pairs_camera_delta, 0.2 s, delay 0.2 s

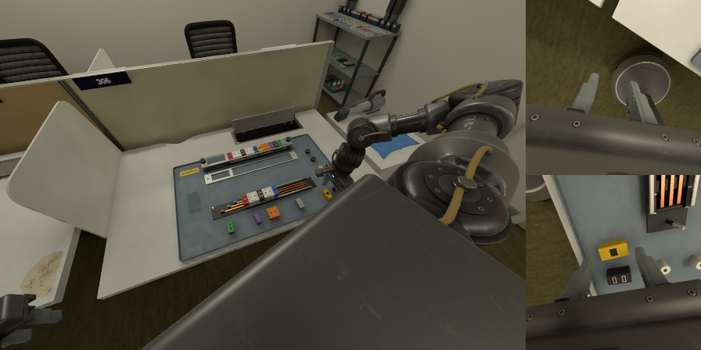R 282 61 738, -1 61 80, -38 -74 56, 60. L -465 314 364, 0 60 80, 81 -47 36, 42. Base. Head -36 53. Camera 687, 0 -60 -80

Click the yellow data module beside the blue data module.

R: position x=+0 y=+7 z=+9 rotation rx=+0.0 ry=+0.2 rz=-0.7 | L: position x=-1 y=+0 z=+1
